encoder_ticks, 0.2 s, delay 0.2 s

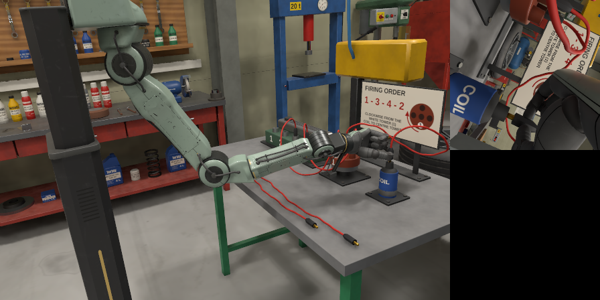R joints 28 26 79 36 -28 -114, 803 -351 162, 64 -74 -22, 77 64 7, 4, tips 24 39 127, 24 70 131, 8 54 75, -14 52 67. Torso joints 602. Base. Camera -153 -1023 575, 43 85 -32, 88 -47 -8
2372,2345,2952,2458,1725,749,4,24,39,127,24,70,131,8,54,75,-14,52,67,602,0,0,2048

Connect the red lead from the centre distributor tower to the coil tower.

2372,2344,2943,2468,1732,737,0,25,53,121,27,55,122,8,54,75,-14,52,67,602,0,0,2048
